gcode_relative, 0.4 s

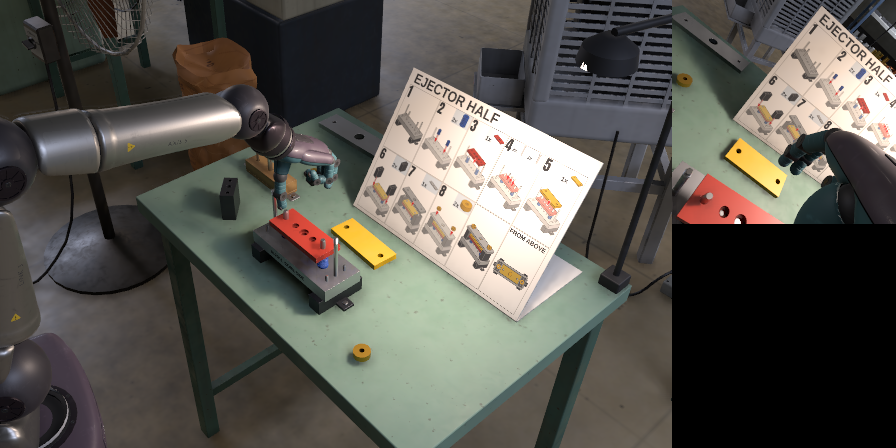R 575 112 186, 2 0 -100, 98 20 2, 77, tips 15 1 124, 24 93 126, 7 93 125, -10 40 65, -22 39 60. Base. Camera 152 -758 918, 37 67 -64, 87 -49 0

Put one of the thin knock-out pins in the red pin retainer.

G91 G1 X-0.4 Y-0.8 Z0.3 A0.1 B0.0 C0.0 S77.6
M100 (base) 19.1 47.5 1.8
